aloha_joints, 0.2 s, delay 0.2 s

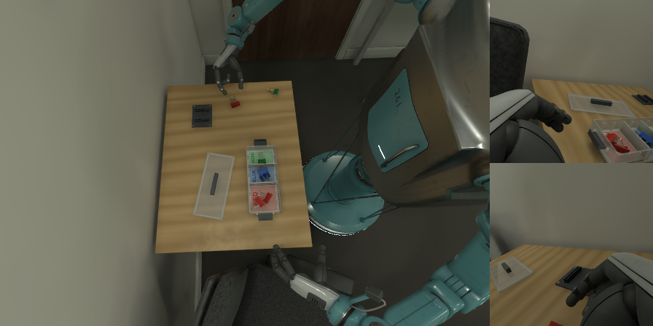R joints 86 45 -124 56 15 54 125, 552 -237 47, -31 78 -54, 93 37 1, 28, tips 15 17 124, 15 76 126, 6 44 74. L joints -9 23 32 118 84 -77 9, 378 289 91, 1 -82 -57, -100 -1 0, 96, tips 15 12 123, 21 -106 124, 4 -106 125. Torso joints 264. Base. Camera 508 278 737, 1 -33 -94, -100 2 -1
[-0.156, 0.397, 0.559, 2.068, 1.469, -1.341, 0.163, 1.00, 0.015, 0.012, 0.123, 0.021, -0.106, 0.124, 0.004, -0.106, 0.125, 1.501, 0.781, -2.162, 0.975, 0.264, 0.939, 2.185, 0.29, 0.015, 0.017, 0.124, 0.015, 0.076, 0.126, 0.006, 0.044, 0.074, 0.264, 0.000, 0.000, 0.000]

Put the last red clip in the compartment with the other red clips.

[-0.155, 0.397, 0.559, 2.066, 1.470, -1.341, 0.162, 1.00, 0.015, 0.012, 0.123, 0.021, -0.106, 0.124, 0.004, -0.106, 0.125, 1.475, 0.767, -2.143, 0.986, 0.276, 0.913, 2.165, 0.29, 0.015, 0.017, 0.124, 0.015, 0.076, 0.126, 0.006, 0.044, 0.074, 0.264, 0.000, 0.000, 0.000]
